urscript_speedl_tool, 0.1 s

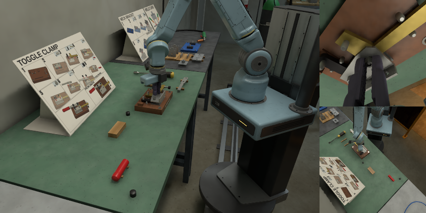R -8 459 955, 0 100 0, 75 0 66, 9. Base. Camera 1363, 0 49 87, 100 -1 0

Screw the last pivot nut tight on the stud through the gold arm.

speedl(in_tool([-0.008, -0.003, 0.000, 0.01, -0.01, 1.85]), a=5)
rq_move(255)
set_base([0.000, 0.000, 0.00])
